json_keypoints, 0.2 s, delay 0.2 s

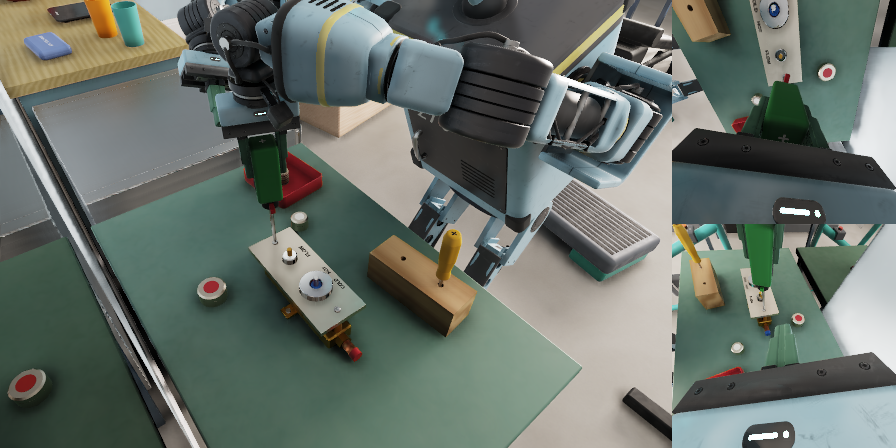R 493 -225 1099, 31 77 -55, 94 -15 31, 0. L 503 -54 1099, -1 1 -100, 93 -37 -1, 42. Base. Camera 767 456 1517, -45 -56 -69, -79 61 2
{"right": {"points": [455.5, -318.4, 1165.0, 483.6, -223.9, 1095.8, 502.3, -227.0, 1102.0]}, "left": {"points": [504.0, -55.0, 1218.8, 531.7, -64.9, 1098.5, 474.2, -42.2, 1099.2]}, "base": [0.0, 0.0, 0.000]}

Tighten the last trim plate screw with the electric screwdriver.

{"right": {"points": [455.2, -318.2, 1164.7, 483.3, -223.7, 1095.4, 502.1, -226.8, 1101.7]}, "left": {"points": [503.5, -55.3, 1213.9, 525.7, -63.4, 1093.6, 479.3, -45.1, 1094.2]}}
